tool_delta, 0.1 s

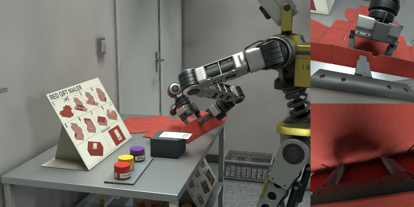R 190 517 1938, 52 80 -31, 51 0 86, 110. L 199 479 1908, -66 65 39, 51 0 86, 0. Base. Camera 1355, 0 20 98, 100 2 0

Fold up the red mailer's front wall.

R503501506500500500501 L502499516500500500500 B500500500
